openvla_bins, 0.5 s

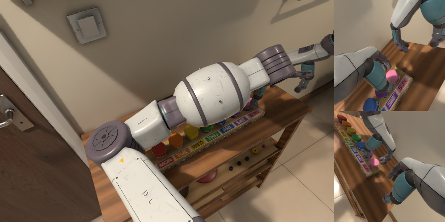R 440 -97 718, 11 68 73, -83 -33 44, 62, tips 21 16 153, 30 99 155, 5 99 154. L 306 -49 727, 11 68 73, 3 73 -68, 52, tips 22 -21 153, 30 -94 155, 6 -92 154. Camera 609, -11 -68 -73

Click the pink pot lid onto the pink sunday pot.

128 128 128 128 128 128 135 128 128 128 128 128 128 128 128 128 142 126 75 128 128 128 134 128 129 128 128 127 128 128 126 128
